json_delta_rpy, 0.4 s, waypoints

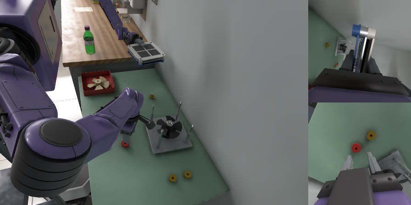R 369 -260 70, 0 0 -100, 51 86 0, 47. L 529 210 203, 44 -90 -1, 1 -1 100, 36. Base. Camera 288 -655 696, 27 64 -71, 96 -27 13

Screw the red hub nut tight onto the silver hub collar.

{"right": {"position": {"x": -18.0, "y": -0.8, "z": -21.8}, "rotation": {"roll": -0.1, "pitch": 0.3, "yaw": 0.0}}, "left": {"position": {"x": 0.6, "y": 0.1, "z": 0.7}, "rotation": {"roll": -0.3, "pitch": -0.1, "yaw": 0.0}, "grip": 0.00}, "base": {"forward": 0.4, "left": 0.0, "turn_left": 0.0}}
